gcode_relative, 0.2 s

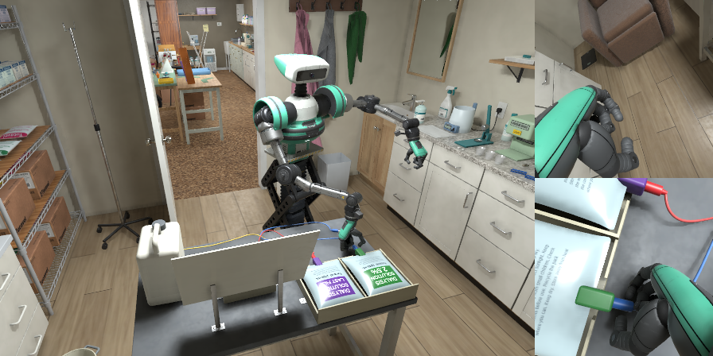R 586 -167 835, 50 31 -81, -42 -73 -54, 15, tips 17 27 106, 17 69 108, 6 45 71, -10 40 62, -22 39 57. L 446 402 1007, -17 3 -98, -97 17 18, 14, tips 18 -26 106, 17 -68 108, 6 -43 75, -10 -40 66, -22 -39 59. Base. Camera 1246 -1104 1754, -72 52 -46, 59 81 -2

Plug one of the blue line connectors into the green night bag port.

T1 G91 G1 X-3.7 Y-0.2 Z2.5 A-0.3 B0.2 C0.8 S14.2
T1 M100 (middle) 0.0 -0.4 1.0
T1 M100 (ring) 0.0 0.2 1.1
T1 M100 (little) -0.2 -0.4 1.2
